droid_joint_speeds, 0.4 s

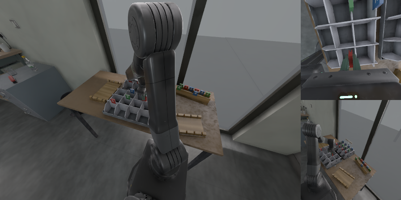R joints -45 28 99 0 53 -43, 402 248 154, 1 1 -100, 100 -3 1, 10. Torso joints 448. Base. Head 19 46. Camera -93 28 690, 66 23 -72, 33 -95 0

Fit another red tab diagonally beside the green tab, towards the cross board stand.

[-0.48, 0.03, 0.07, -0.01, -0.08, 0.39, 1.00, 0.000, 0.000, 0.000, 0.000, 0.00, 0.00]
